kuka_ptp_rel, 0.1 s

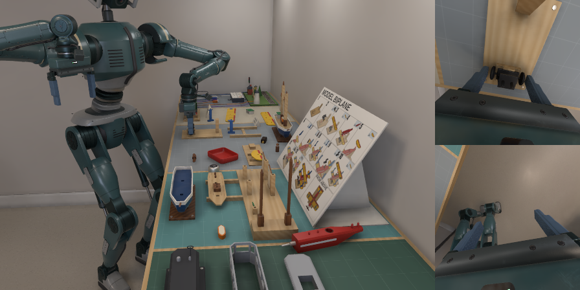R joints 24 97 -4 133 -72 100 -137, 284 -352 267, 0 0 -100, 0 -100 0, 110. L joints 65 51 -95 132 61 -83 123, 290 168 31, 1 1 -100, 64 -77 0, 79. Torso joints 384. Base. Camera 1283 -959 500, -57 75 -34, 80 60 -2

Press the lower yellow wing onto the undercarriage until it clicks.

; hold
